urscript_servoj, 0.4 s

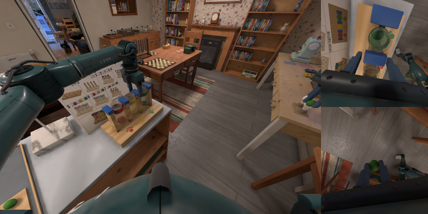R joints 114 70 -108 55 -86 99 -107, 444 -614 1074, 0 1 -100, -100 -2 0, 23. L joints 93 19 -87 60 -89 95 3, 587 132 1024, 0 0 -100, -62 -79 0, 63. Torso joints 417. Base. Camera 113 0 1351, 74 0 -67, 0 -100 0
servoj([1.9914, 1.2215, -1.8864, 0.9568, -1.4982, 1.7226, -1.8728]) # right
rq_move(201) # right
servoj([1.6210, 0.3389, -1.5223, 1.0544, -1.5616, 1.6521, 0.0519]) # left
rq_move(108) # left
set_torso([0.417])
set_base([0.000, 0.000, 0.0000])

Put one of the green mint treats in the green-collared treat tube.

servoj([1.9928, 1.2230, -1.8863, 0.9596, -1.4989, 1.7232, -1.8716]) # right
rq_move(255) # right
servoj([1.6412, 0.3645, -1.5138, 1.1121, -1.5543, 1.6680, 0.0327]) # left
